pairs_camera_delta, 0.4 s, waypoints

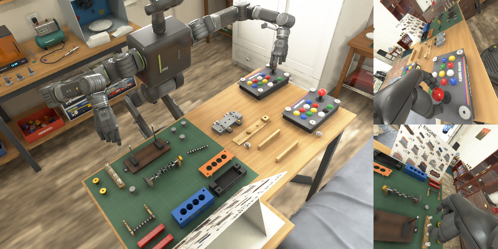R -263 55 1038, 10 71 70, 37 63 -68, 19, tips 14 23 124, 15 71 126, 6 43 74, -10 41 66, -22 39 60. L 462 -314 1438, 11 70 71, 38 -69 62, 39, tips 15 -19 124, 24 -73 125, 6 -74 125, -10 -40 66, -21 -39 59. Base. Camera 1735, -10 -70 -70

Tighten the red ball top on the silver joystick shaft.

R: position x=+0 y=+1 z=+0 rotation rx=+0.0 ry=+0.0 rz=-0.2 grip=-1 thumb thumb_x=+0 thumb_y=+1 thumb_z=+0 index index_x=+0 index_y=+0 index_z=+1 middle middle_x=+0 middle_y=+0 middle_z=+0 ring ring_x=+0 ring_y=+0 ring_z=-1 little little_x=+0 little_y=+1 little_z=-1 | L: position x=-1 y=+0 z=-1 rotation rx=-5.2 ry=-33.8 rz=-33.8 grip=+1 thumb thumb_x=-1 thumb_y=+0 thumb_z=+0 index index_x=+0 index_y=+0 index_z=+0 middle middle_x=+0 middle_y=+0 middle_z=+0 ring ring_x=+0 ring_y=+0 ring_z=+0 little little_x=+1 little_y=+0 little_z=-1 | base forward=+0 left=+1 turn_left=+0.0
